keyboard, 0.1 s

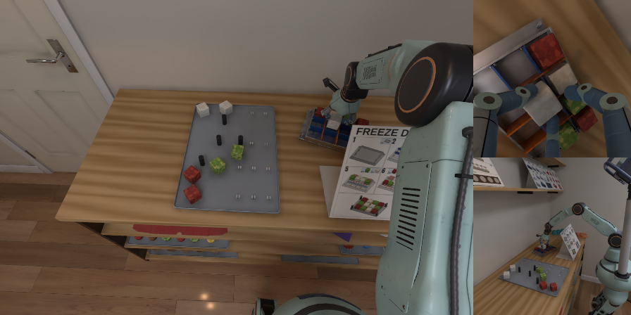R 372 608 604, 15 92 35, 98 -20 10, 42, tips 0 -29 147, 23 13 145, -27 16 147. Base. Camera 698, 0 83 56, 100 0 0

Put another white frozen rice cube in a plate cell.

> f7 s1 x16 thumb 0 1 0 index -2 0 0 middle 2 -1 -1
